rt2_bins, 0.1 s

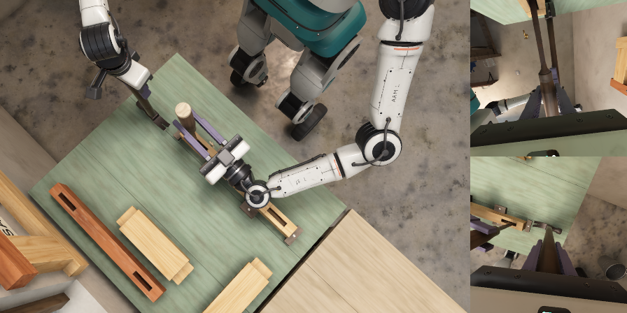R 507 -113 206, -6 0 -100, 19 -98 -1, 33. L 484 28 218, -3 -99 13, 100 -3 1, 34. Base. Camera 612 318 1144, -15 -14 -98, -69 72 0

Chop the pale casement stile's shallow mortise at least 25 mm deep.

0 128 128 128 128 128 128 147 128 128 128 128 128 128 207 128 128 128
